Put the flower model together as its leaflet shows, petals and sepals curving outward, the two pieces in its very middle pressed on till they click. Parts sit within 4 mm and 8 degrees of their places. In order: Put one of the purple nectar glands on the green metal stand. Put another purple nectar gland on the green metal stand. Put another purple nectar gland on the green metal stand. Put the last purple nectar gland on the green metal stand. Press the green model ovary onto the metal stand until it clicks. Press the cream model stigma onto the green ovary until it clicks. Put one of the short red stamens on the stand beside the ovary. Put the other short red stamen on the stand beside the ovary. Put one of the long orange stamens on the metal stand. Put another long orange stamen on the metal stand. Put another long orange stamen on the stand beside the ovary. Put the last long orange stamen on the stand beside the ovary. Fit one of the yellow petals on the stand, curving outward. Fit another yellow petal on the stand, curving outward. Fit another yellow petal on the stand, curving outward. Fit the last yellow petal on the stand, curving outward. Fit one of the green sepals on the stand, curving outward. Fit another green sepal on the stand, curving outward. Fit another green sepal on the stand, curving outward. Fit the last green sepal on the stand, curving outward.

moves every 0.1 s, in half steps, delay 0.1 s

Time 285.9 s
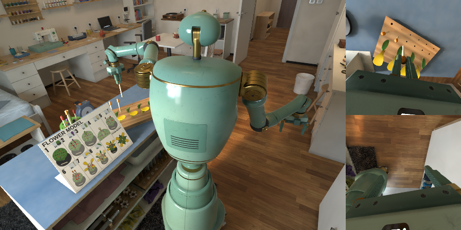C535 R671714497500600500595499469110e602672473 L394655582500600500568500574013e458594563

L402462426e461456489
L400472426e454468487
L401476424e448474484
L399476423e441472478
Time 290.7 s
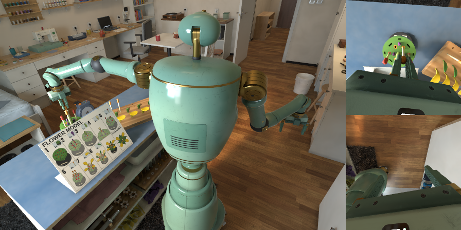C535 R671714497501600500595499469110e602671473 L324666521500600501568500573013e391601526

L490512506498500498510
hold
hold
L491510504
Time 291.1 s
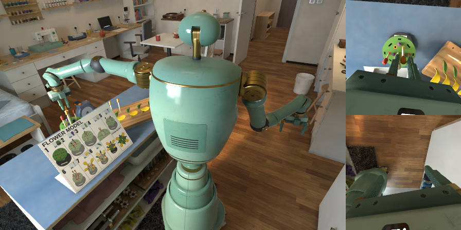C535 R671714497501600500595499469110e602671473 L324666521500600500568500573023e391601525

L491502504
L491486504
L497462512500498498500
L511438525500492498500
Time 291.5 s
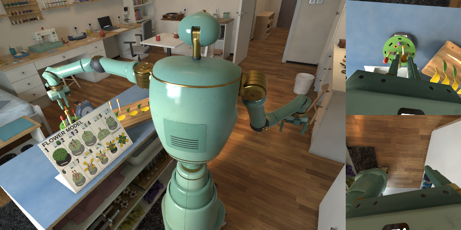C535 R671714497501600500595499469110e602671473 L324664521500600500568500573023e391601526

L533444545498480500500
L562482568498468500500
L583522585498458498500e607466605
L591544593498454498500e611474597
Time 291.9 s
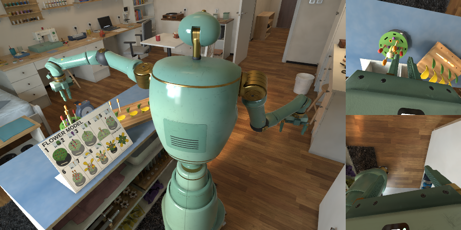C535 R671714497501600500595499469110e602671473 L332654528500600501558500582023e400594537

L590550590497454497500
L592552591497454497500
L592552591498456498500
L592552591498456498500
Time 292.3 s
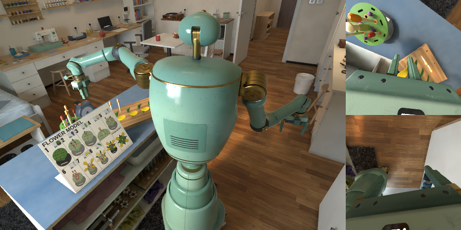C535 R671714497501600500595499469110e602672473 L352662547500600500528500596023e418594552

L590552590498456500500
L590552590498456500500
L588550590498456498500
L587550588500458498500
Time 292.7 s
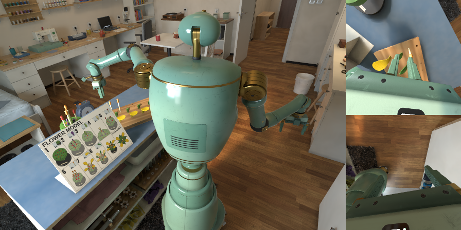C535 R671714497501600499595499469110e602671473 L371672564500600500497500600023e436598560

L569548573500466500500
L546548550500478500500
L522542530500488498500
L505530515
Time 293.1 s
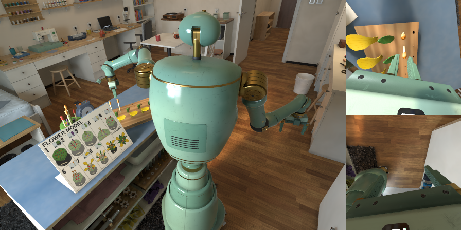C535 R671715497501600499595499469110e602671473 L387681578500600499472501596023e447602563

L498518510
hold
L497508505
hold
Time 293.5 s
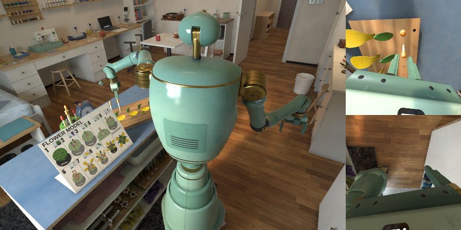C535 R671714497501600500595499469110e602671473 L388684579500600500470500595023e447604562

hold
hold
hold
L496506507
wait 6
L496508507
hold
hold
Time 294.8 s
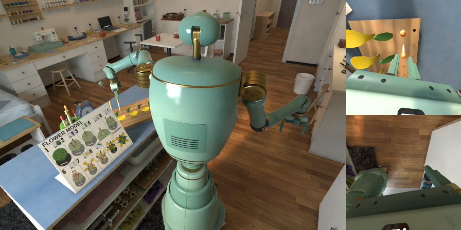C535 R671714497501600500595499469110e602671473 L388685579500600500470500595023e447604562

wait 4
L496518507
L496530509
L496538509
L496536507
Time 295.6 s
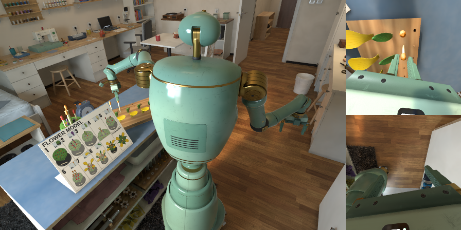C535 R671714497501600500595499469110e602671473 L388688579500600500470500595023e446606562

L497526505
L496516507500500500477
hold
hold
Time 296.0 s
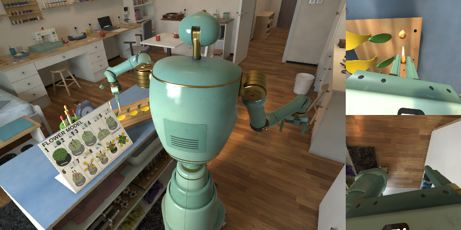C535 R671714497501600500595499469110e602671473 L388691579500600500470500595012e446609562

hold
L496506507
L496490507
L496468507
L498434508
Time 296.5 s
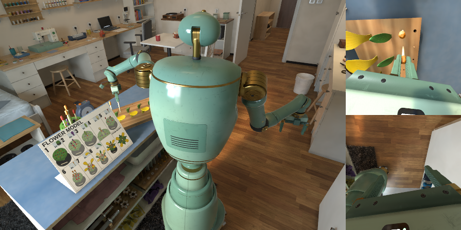C535 R671714497501600500595499469110e602672473 L387690579500600500470500595013e446608562

L497404505e542402504
L488384499
L478378489
L458392470
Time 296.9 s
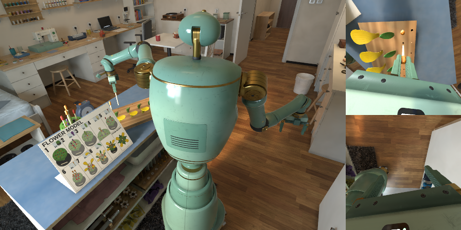C535 R671714497501600500595499469110e602671473 L387668579500600500470500595013e448595562

L439406451
L421422435
L414436429
L407446423
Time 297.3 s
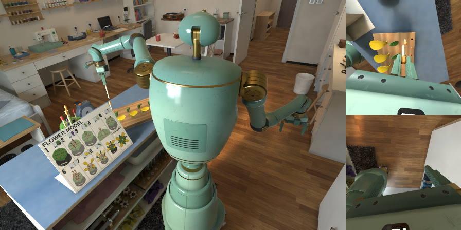C535 R671714497500600500595499469110e602671473 L376650569500600500470500595013e441582559

L403452420
L402458418
L403460420
L401458420
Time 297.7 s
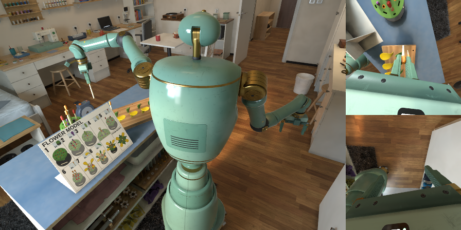C535 R671714497500600500595499469110e602671473 L356637549501600500470500595013e425577551

L401458420
L401462420498502502500
L398468419
L392484418
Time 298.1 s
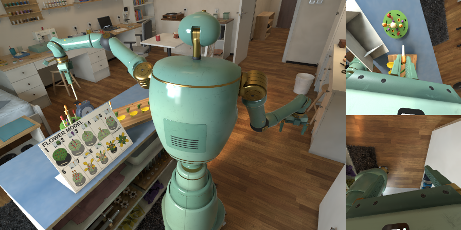C535 R671714497500600500595499469110e602671473 L337628531501600500471501596013e407575538

L394510418
L419560442
L445602471e487526487
L466620496
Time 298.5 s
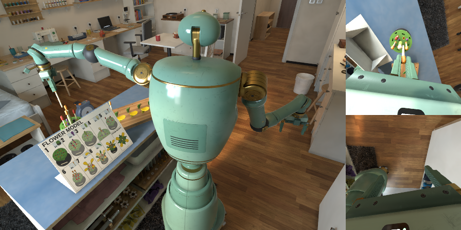C535 R670714496501600500595499469110e602671473 L321635516501600500471501596013e389584518

L478624505500502502500
L484600509
L488572509
L490546510
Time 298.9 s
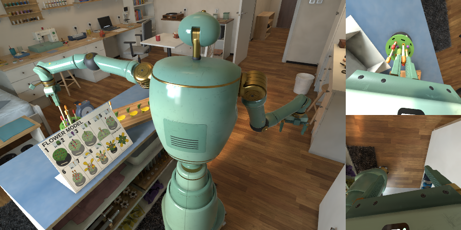C535 R671714497501600500595499469110e602672473 L319656514500600499471500596013e387594517

L491528510
L490516510
hold
hold
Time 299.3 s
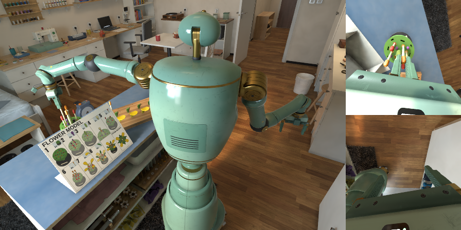C535 R671714497501600500595499469110e602672473 L319660515499600500471500596013e387596517

hold
L490510508
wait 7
L488508508
L488508506
hold
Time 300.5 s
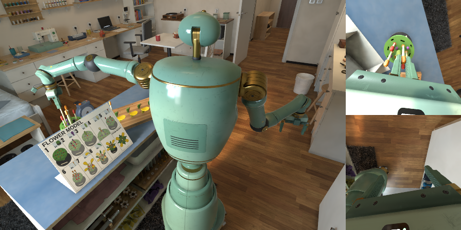C535 R671714497501600500595499469110e602672473 L319660515499600500471500596013e387596517

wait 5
L490510510
L490512510
L490514510501500496500
L490518508
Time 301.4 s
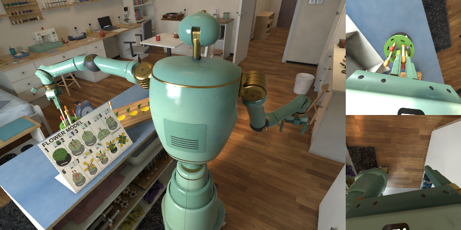C535 R671714497501600500595499469110e602672473 L319660515499600500471500596013e387596517

L490522508
L490524508
L490522510
L490522510
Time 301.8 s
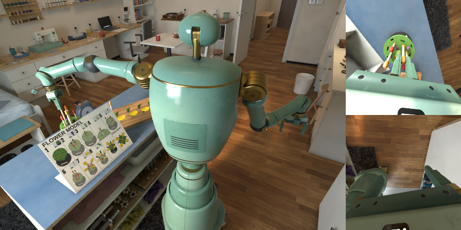C535 R671714497501600500595499469110e602672473 L320662515500600501471499596013e387597516

L490524510
L490524508
L490524510
L490522510
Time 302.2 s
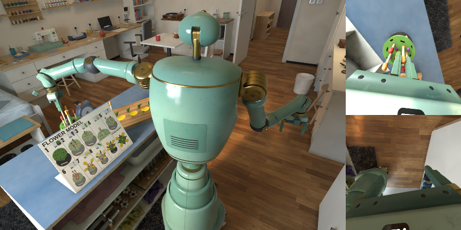C535 R671714497501600500595499469110e602672473 L320665515500600500471500596013e386598516

hold
hold
hold
L490512510498502498510
hold
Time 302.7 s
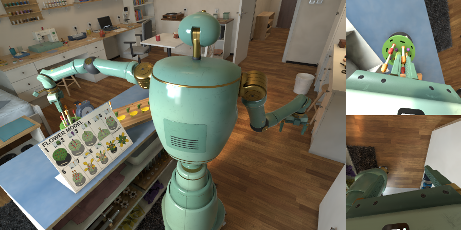C535 R671714497501600500595499469110e602672473 L320666515500600500471500596013e386599516

hold
hold
L490506508
L490492508
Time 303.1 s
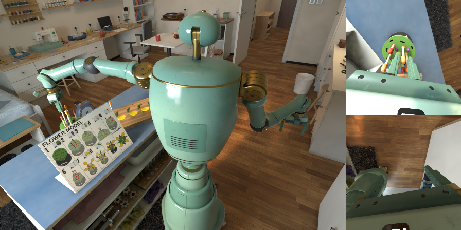C535 R671714497501600500595499469110e602672473 L320666515500600500471500596023e386599516

L493470513
L505448524
L523446542
L548480567e569424592
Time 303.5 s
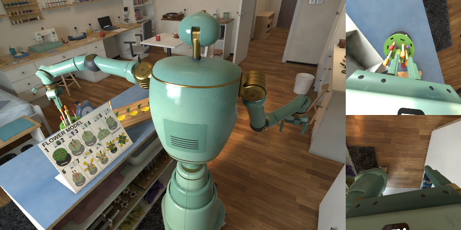C535 R671714497501600500595499469110e602672473 L321659516500600500471500596023e388595519

L567518583e584434599
L577540592498500498500
L581548593
L580550590
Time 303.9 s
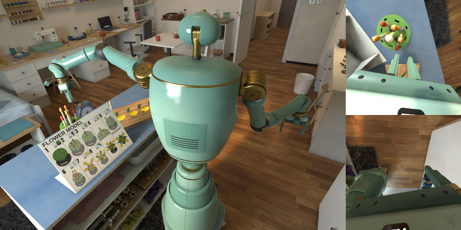C535 R671714497501600500595499469110e602671472 L335658531500600501471499596023e400587535

L580548590
L579548592498498498500
L579548594e593476552
L577548592
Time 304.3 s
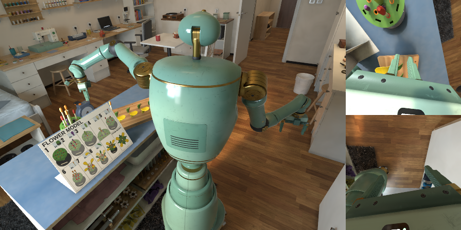C535 R671714497501600500595499469110e602671472 L350666546500600500471500596023e415588549

L578550590
L574552587
L563552574
L538550550
